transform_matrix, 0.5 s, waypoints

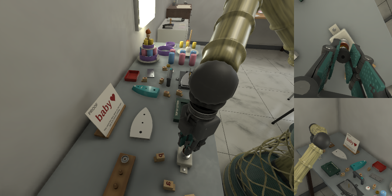R 754 -79 899, 0 -1 -100, -22 98 -1, 21. Camera 921 113 1279, -14 -75 -65, -98 20 -2
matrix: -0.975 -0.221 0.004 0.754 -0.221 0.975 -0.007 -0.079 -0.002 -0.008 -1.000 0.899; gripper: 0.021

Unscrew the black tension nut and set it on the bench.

matrix: -0.240 -0.971 0.008 0.754 -0.971 0.239 -0.004 -0.078 0.002 -0.008 -1.000 0.898; gripper: 0.000
